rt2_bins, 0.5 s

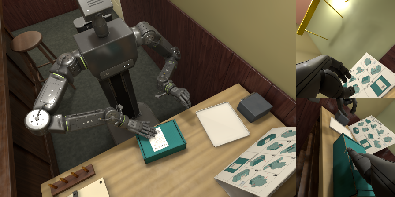R 428 -41 905, 8 9 -99, 62 77 12, 22, tips 46 88 62, 22 118 85, 5 126 88, -15 122 82, -33 104 72. L 470 216 994, 86 20 -47, -48 -3 -88, 16, tips 13 -25 104, 20 -54 105, 6 -53 105, -8 -34 55, -18 -33 50. Base. Camera 887 -135 1818, -55 20 -81, 47 88 -10

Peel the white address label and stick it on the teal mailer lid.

0 129 128 149 128 128 128 182 128 128 128 127 128 128 126 132 122 128 128 128 128 128 128 129 128 128 128 128 128 205 128 128 128 128 128 128 128 128 128 128 128 128 128 128 128 128 128 128
